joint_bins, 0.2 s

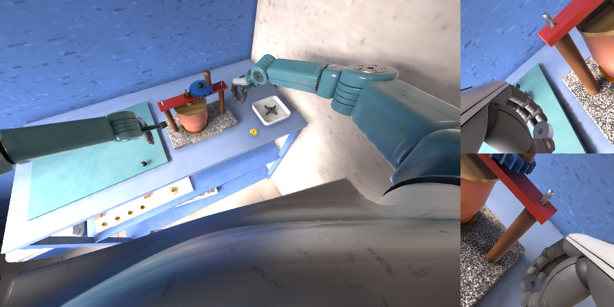R joints 72 30 -88 59 66 -37 20, 634 -210 102, 0 0 -100, 95 31 0, 21, tips 15 28 124, 24 64 126, 7 64 125. L joints 80 36 -109 97 34 -68 102, 522 193 103, 0 0 -100, -95 -32 0, 21, tips 16 -28 124, 23 -64 125, 6 -65 125. Torso joints 407. Base. Camera 100 -17 625, 46 -13 -88, -27 -96 0

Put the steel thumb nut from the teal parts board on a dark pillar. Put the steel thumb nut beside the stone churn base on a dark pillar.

143 134 132 141 144 113 108 18 128 128 128 128 128 128 128 128 128 140 116 139 120 149 108 127 18 129 127 128 128 128 128 128 129 128 128 128 128 128
